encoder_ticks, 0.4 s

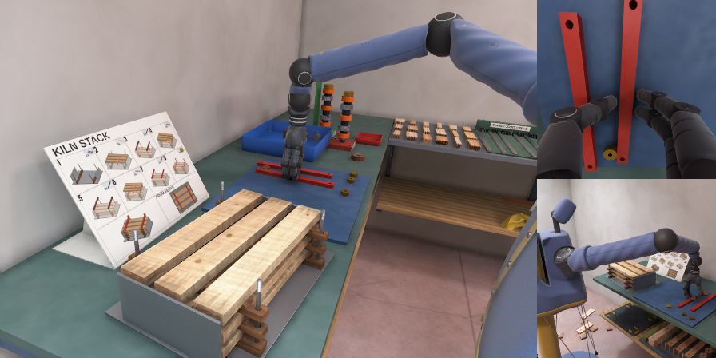R joints 114 43 -128 87 -70 18 28, 849 -414 890, -1 0 -100, -24 97 0, 31, tips 0 -27 177, 15 26 178, -15 26 178. Torso joints 623. Base. Camera 193 617 1372, 55 -74 -39, -79 -61 5
3341,2534,593,3041,1257,2253,2367,31,0,-27,177,15,26,178,-15,26,178,623,0,0,2048

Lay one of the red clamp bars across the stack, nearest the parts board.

3332,2535,594,3042,1263,2247,2368,21,0,-21,177,15,21,178,-15,21,178,623,0,0,2048
